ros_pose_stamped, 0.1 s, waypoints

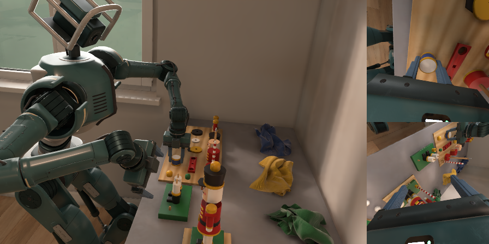R 356 -284 979, 26 63 -73, 10 73 67, 110. L 368 168 763, 0 0 -100, 100 0 0, 39. Base. Camera 500 -1062 1501, -8 91 -41, 99 11 5
right_pose: {position: {x: 0.3563, y: -0.2836, z: 0.9785}, orientation: {x: 0.093, y: 0.925, z: 0.353, w: 0.106}}
right_gripper: {position: 0.1100}
left_pose: {position: {x: 0.3678, y: 0.1676, z: 0.7630}, orientation: {x: 0.706, y: 0.708, z: -0.001, w: 0.001}}
left_gripper: {position: 0.0388}
base: {forward: 0.0000, left: 0.0000, turn_left: 0.000}

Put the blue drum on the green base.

right_pose: {position: {x: 0.3565, y: -0.2832, z: 0.9779}, orientation: {x: 0.091, y: 0.927, z: 0.348, w: 0.106}}
left_pose: {position: {x: 0.3571, y: 0.1227, z: 0.7949}, orientation: {x: 0.707, y: 0.707, z: -0.002, w: 0.000}}
left_gripper: {position: 0.0307}
base: {forward: 0.0005, left: -0.0003, turn_left: 0.000}
